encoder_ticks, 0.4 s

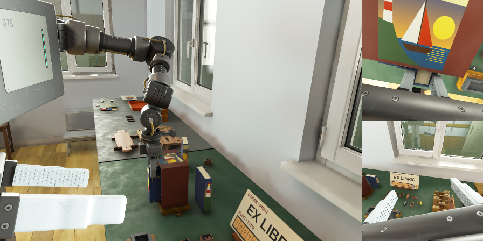R joints -25 49 57 137 -61 4 -115, 409 -426 469, 84 46 -30, 53 -81 24, 110. L joints 83 26 -124 114 -58 -20 12, 402 206 152, 1 0 -100, 32 -95 0, 27. Torso joints 862. Camera 494 -650 611, 1 96 -29, 100 -1 2
1765,2609,2701,3604,1352,2096,740,110,2997,2347,641,3341,1388,1823,2185,27,862

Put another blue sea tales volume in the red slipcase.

1766,2609,2700,3603,1352,2095,740,110,2997,2350,641,3334,1389,1826,2177,52,863
